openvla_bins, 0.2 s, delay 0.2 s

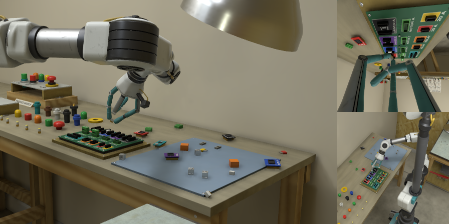R -184 25 1454, -43 64 64, -90 -24 -37, 33, tips 0 -14 199, -38 -22 123, -9 7 199. Base. Camera 418, 2 -98 -22

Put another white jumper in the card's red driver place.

116 125 144 152 87 92 27 128 128 128 128 128 128 128 128 128 128 128 128
